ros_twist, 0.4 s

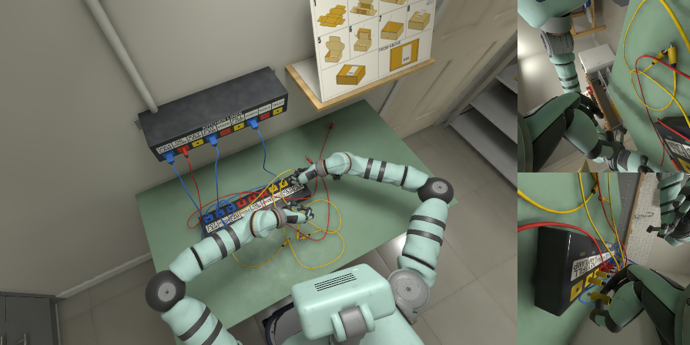R 637 -165 894, 72 30 -62, -34 94 5, 3, tips 15 26 90, 16 45 92, 5 38 51. L 487 -114 971, 56 -66 -50, 76 65 0, 15, tips 14 -20 91, 14 -59 92, 5 -37 63. Base. Camera 256 128 1806, 43 -17 -88, -43 -90 -3

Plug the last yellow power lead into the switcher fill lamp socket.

right_twist: {linear: {x: -0.002, y: -0.001, z: -0.044}, angular: {x: -0.10, y: 0.10, z: 0.00}}
right_gripper: {position: 0.000}
right_thumb: {thumb_x: 0.000, thumb_y: 0.000, thumb_z: 0.000}
right_index: {index_x: 0.000, index_y: 0.000, index_z: 0.000}
right_middle: {middle_x: 0.000, middle_y: 0.000, middle_z: 0.000}
left_twist: {linear: {x: 0.000, y: 0.000, z: 0.000}, angular: {x: 0.00, y: 0.00, z: 0.00}}
left_gripper: {position: 0.016}
left_thumb: {thumb_x: 0.000, thumb_y: 0.000, thumb_z: 0.000}
left_index: {index_x: 0.000, index_y: 0.000, index_z: 0.000}
left_middle: {middle_x: 0.000, middle_y: 0.000, middle_z: 0.000}
cmd_vel: {linear: {x: 0.000, y: 0.000}, angular: {z: 0.000}}
